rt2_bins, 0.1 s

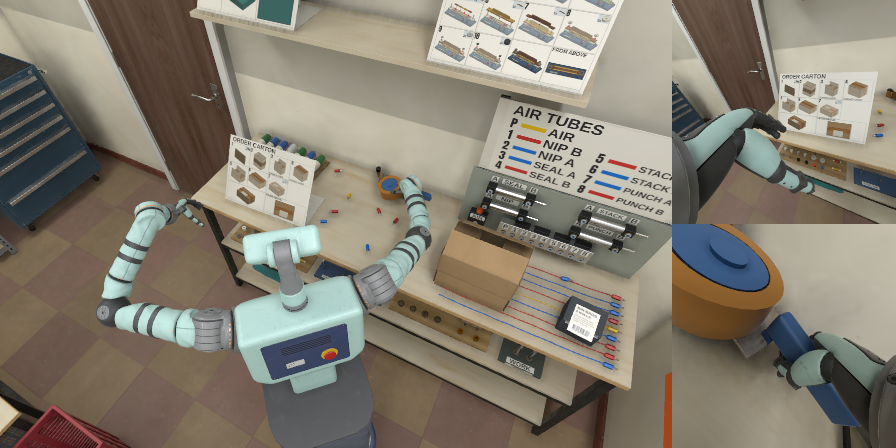R 592 -628 15, -7 -10 -99, 75 -66 1, 0, tips 29 57 83, 17 36 88, 5 27 71. L 502 233 328, 0 -57 -82, -100 0 0, 72, tips 13 3 105, 18 -82 106, 4 -82 105. Base. Camera -479 7 1323, 62 -15 -77, -28 -96 -4

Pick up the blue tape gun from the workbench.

0 128 128 133 128 128 128 255 128 128 128 128 128 128 128 128 128 130 122 129 128 128 128 21 128 131 128 128 125 127 128 125 128 128 128 128
